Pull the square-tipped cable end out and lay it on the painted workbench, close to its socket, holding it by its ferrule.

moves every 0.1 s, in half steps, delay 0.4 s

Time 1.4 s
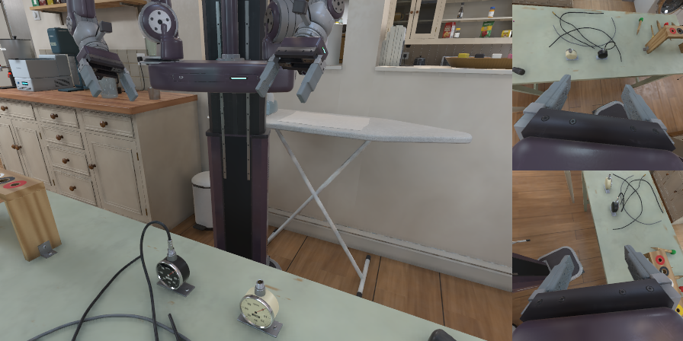C522 R411529442548573452450477416094e397420480 L511523402455573449425500566094e531415454

hold
hold
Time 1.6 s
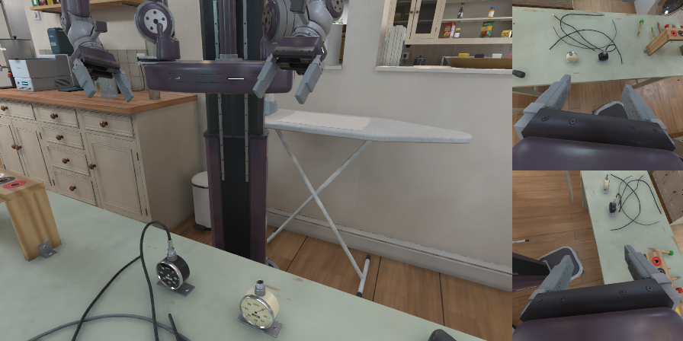C522 R410529440548573451450477416094e396419476 L510523400455573449425500566094e530415451

R498500496
hold
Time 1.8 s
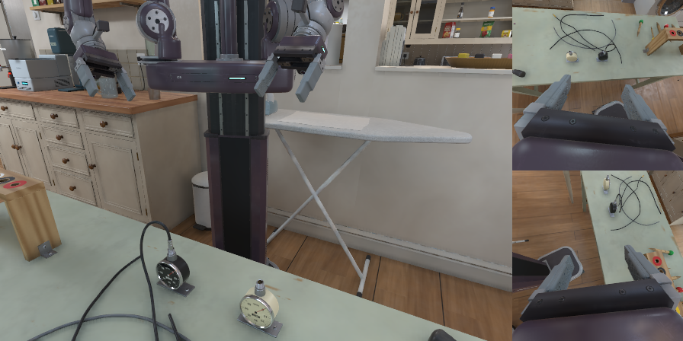C522 R411529441548573451450477417094e396419476 L511523402455573449425500566094e530415451

hold
hold
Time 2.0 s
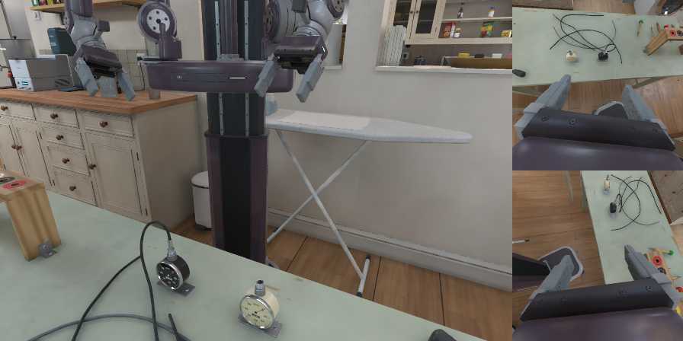C522 R410529441548573451450477416094e396420476 L511523401455573449425500566094e530415450

L491516486500504500500
L480534465501510499500
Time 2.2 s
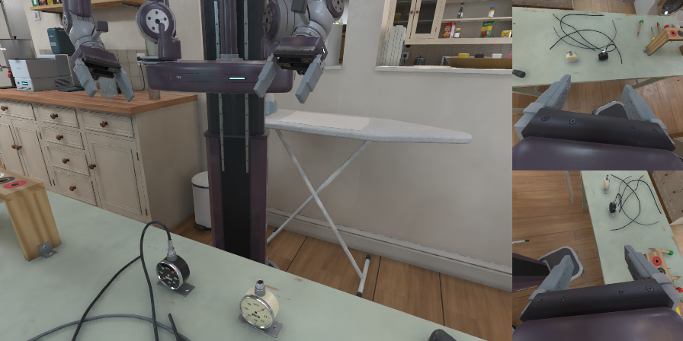C522 R410529440548573451450477416094e396420476 L511523400455573449425500566094e530415450

L468552446503514497500
L460564437501518496500
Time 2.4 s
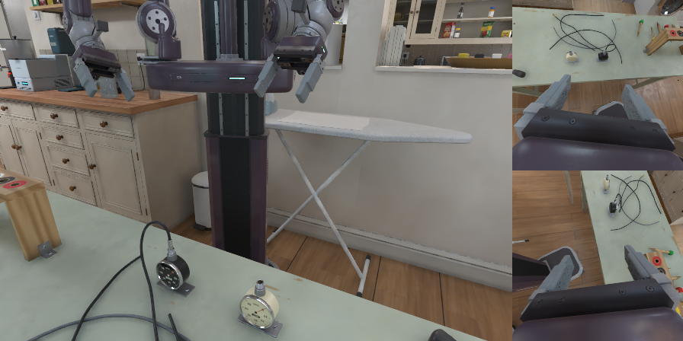C522 R410529441548573451450477416094e396420476 L511523401455573449425500566094e530415450

L457572434501520496500
L456572435501522496489
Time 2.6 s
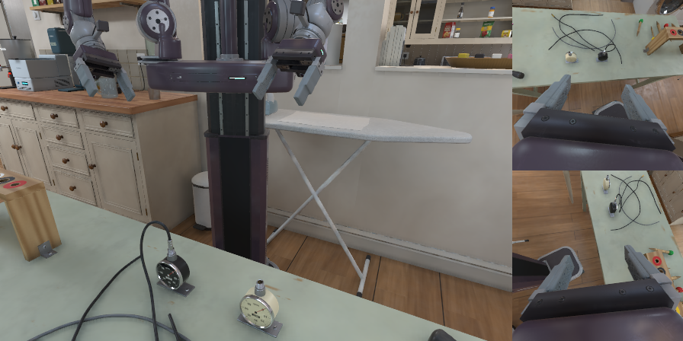C522 R410529441548573451450477416094e396420476 L509525399454573450426500567094e530416448

L455572437503524494500
L453572438501526493486
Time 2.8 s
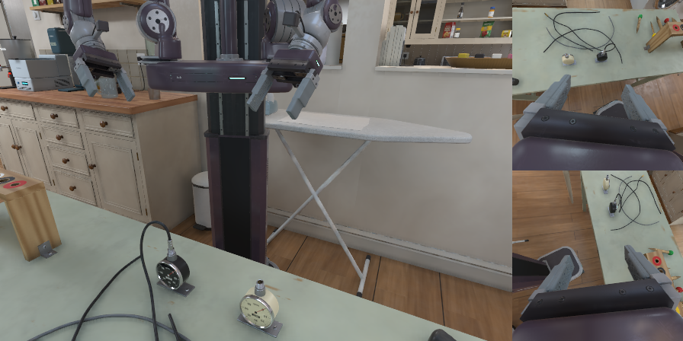C522 R410529441548573451450477416094e396420476 L506531392452574454430500572094e530421440

L452572440500526494500
L451572444503528494483
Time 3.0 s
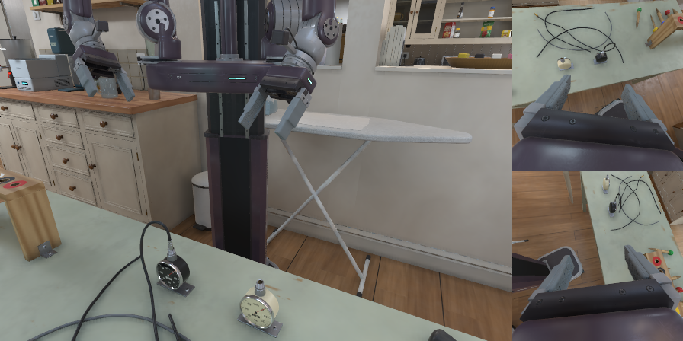C522 R410529440548573451450477416094e396420476 L501539385450575458436500577093e528428431

L448572450503532494500
L448570456501534493492
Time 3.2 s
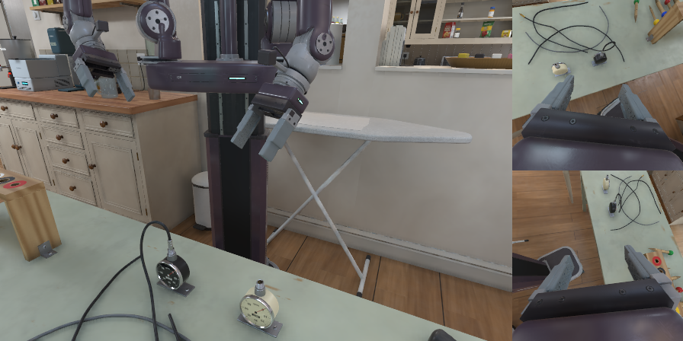C522 R410529440548573451450477416094e396420476 L496547378448577464444500583070e525435422

L455560467501530493500
L462548479501526493500
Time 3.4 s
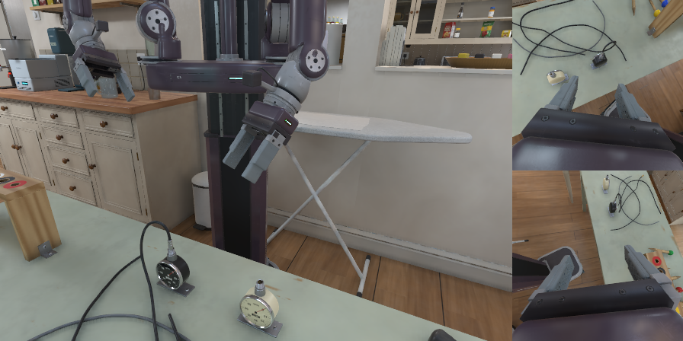C522 R410529440548573451450477416094e396420476 L490555372446579470453501588055e522443414

L471534487501520496500
L478524494500514497500
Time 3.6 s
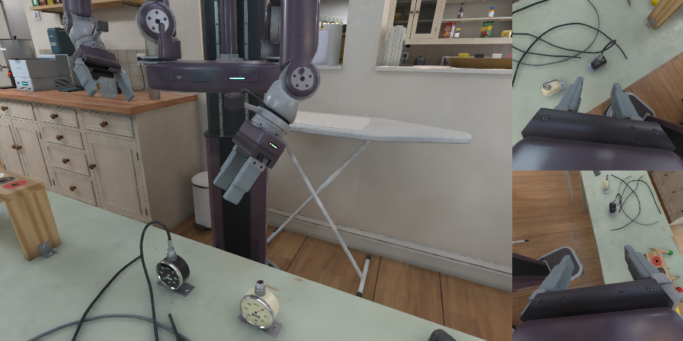C522 R410529440548573451450477416094e396420476 L484563367444580478464500593044e519451407

L489512498499508499500
hold
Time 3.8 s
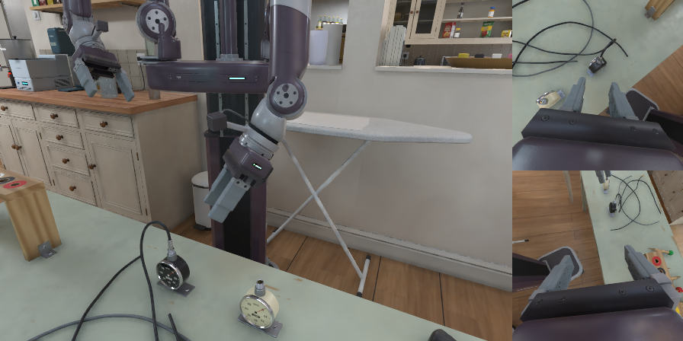C522 R410529440548573451450477416094e396420476 L480569363445582485474500597044e515459403

hold
hold
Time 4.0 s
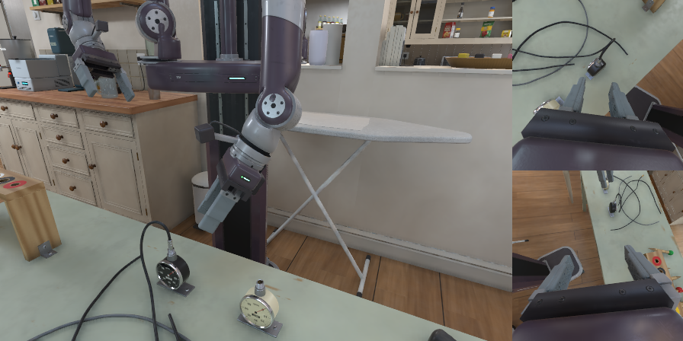C522 R410529440548573451450477416094e396420476 L477573362445583490481499598044e513463400

hold
hold
